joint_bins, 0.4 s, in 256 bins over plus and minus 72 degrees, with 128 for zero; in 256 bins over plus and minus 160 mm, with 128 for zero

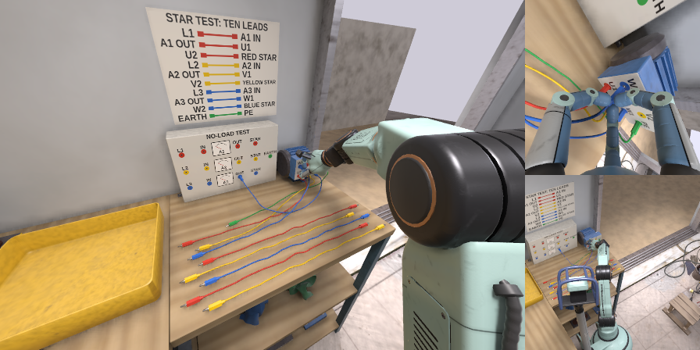R joints 33 8 92 55 36 -6, 606 -242 959, 74 0 -67, 33 -86 38, 7, tips 0 -11 134, 9 6 133, -10 6 134. Torso joints 40. Base. Head -24 30. Camera 100 173 1307, 79 -35 -51, -41 -91 0

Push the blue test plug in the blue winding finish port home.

127 130 126 127 128 130 0 128 130 127 125 127 127 131 126 127 128 128 128 128 128 128
